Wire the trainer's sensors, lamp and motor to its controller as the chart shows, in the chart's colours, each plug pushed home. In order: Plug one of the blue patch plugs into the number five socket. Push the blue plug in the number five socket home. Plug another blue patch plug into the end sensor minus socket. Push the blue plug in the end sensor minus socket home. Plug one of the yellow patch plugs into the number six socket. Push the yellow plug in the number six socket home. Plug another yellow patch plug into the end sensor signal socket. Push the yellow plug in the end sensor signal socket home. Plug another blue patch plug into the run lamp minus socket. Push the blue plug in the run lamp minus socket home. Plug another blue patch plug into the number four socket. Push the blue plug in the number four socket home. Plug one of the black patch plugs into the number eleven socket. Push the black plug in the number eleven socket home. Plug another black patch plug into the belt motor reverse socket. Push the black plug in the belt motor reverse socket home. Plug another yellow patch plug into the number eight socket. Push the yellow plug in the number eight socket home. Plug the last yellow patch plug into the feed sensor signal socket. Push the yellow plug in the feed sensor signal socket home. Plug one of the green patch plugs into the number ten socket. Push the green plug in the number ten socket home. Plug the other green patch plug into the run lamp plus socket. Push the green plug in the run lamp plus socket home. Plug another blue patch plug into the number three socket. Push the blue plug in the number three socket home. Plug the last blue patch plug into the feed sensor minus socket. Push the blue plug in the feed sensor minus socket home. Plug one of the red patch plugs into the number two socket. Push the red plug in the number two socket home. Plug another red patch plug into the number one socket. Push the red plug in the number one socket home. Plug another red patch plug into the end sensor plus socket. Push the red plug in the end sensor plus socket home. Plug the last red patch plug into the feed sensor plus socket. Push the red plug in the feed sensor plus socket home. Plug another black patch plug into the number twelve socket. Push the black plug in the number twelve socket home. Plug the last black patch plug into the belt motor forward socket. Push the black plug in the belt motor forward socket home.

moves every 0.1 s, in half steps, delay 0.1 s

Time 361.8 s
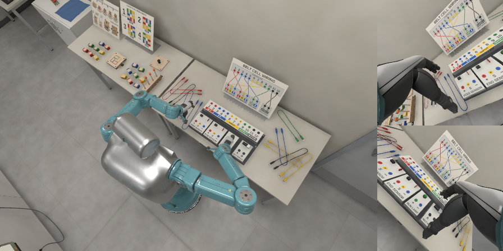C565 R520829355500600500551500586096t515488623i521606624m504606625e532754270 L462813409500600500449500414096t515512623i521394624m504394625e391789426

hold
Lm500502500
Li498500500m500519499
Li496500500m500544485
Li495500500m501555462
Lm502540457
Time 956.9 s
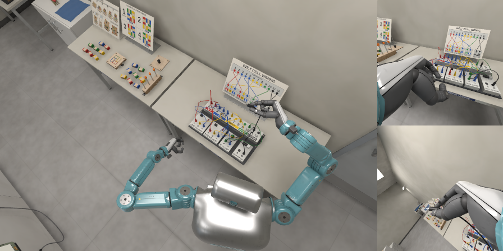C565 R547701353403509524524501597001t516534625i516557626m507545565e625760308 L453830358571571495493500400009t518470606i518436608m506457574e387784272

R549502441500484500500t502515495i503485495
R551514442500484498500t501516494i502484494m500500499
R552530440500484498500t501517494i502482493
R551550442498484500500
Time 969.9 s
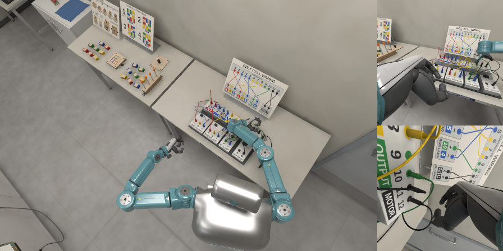C565 R580856394576553462545500589007t518531606i518563608m506543574e573811333 L453830358571571495493500400009t518470606i518436608m506457574e387784272

R511542493e509532495
R511538495e507524495
R509532495e504518497
R508524497
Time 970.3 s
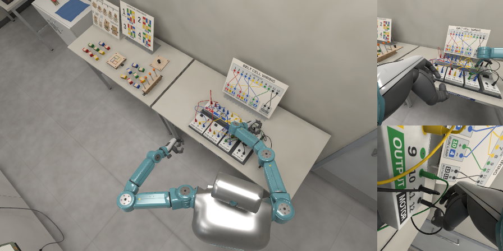C565 R583864393576553462545500589007t518531606i518563608m506543574e574816332 L453830358571571495493500400009t518470606i518436608m506457574e387784272

R504514497
hold
R500500500
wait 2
Rt500505500i500495500
hold
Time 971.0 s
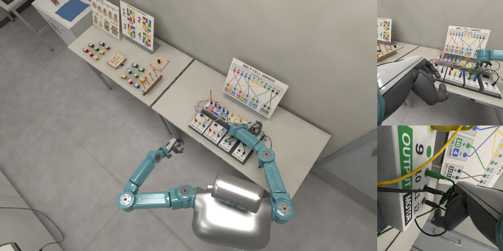C565 R583866393576553462545500589007t517531606i518563608m506543574e575817332 L453830358571571495493500400009t518470606i518436608m506457574e387784272

R498500500i500495500
Ri501495500
Rt500497500i501495500
Rt500496500i501495500
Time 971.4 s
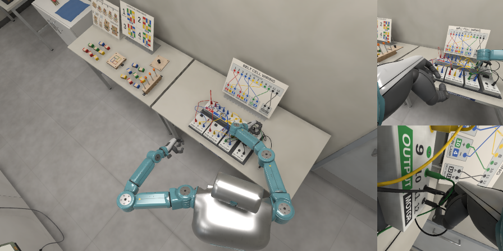C565 R583866393576553462545500589000t518535607i518557608m506543574e575817332 L453830358571571495493500400009t518470606i518436608m506457574e387784272

Ri500494499
R500502500i500494499
R500504500i501494498
R498506500i500497499
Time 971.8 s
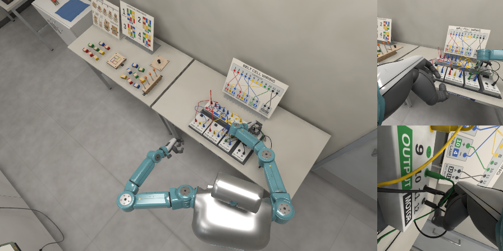C565 R583866393576553462545500589002t517531607i519553609m507543574e574817332 L453830358571571495493500400009t518470606i518436608m506457574e387784272

R498508498t501504499i501497498
R498510498t501508497i501494496m500500497
R500508498t501511495i502490493
Rt501511495i502488493m500500497
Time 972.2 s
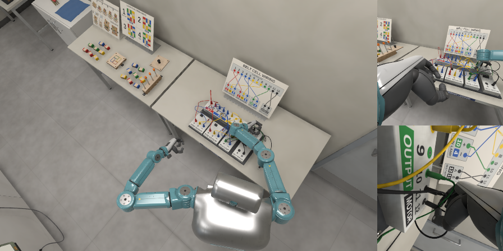C565 R583866393576553462545500589000t518533606i519553608m507543573e574818332 L453830358571571495493500400009t518470606i518436608m506457574e387784272

Rm500500497
Ri502487492m500500497
Rm500500497
Rt501511494m500500497
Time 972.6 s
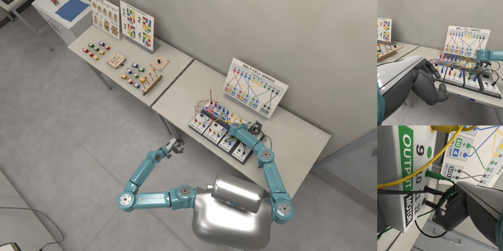C565 R583866393576553462545499589000t517534606i519553609m507543569e574818332 L453830358571571495493500400009t518470606i518436608m506457574e387784272

R502510498m500500497
R502514498
R502516498m500500497
R500516498
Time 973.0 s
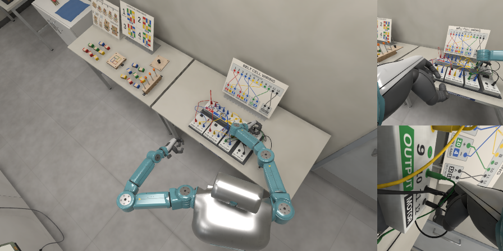C565 R584867393576553462545499589000t517535606i519553609m507543565e574818332 L453830358571571495493500400009t518470606i518436608m506457574e387784272

Rm500501498
hold
Rm500501499
hold
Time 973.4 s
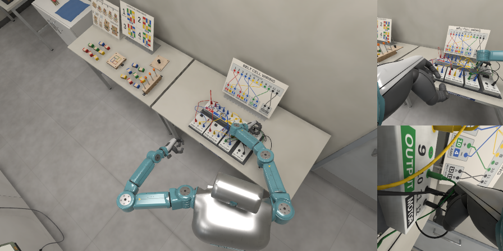C565 R584867393576553462545499589000t516535606i519553609m507544563e574818332 L453830358571571495493500400009t518470606i518436608m506457574e387784272

Rm500501500
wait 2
R500512498
R500514500
R498516500
R498518498
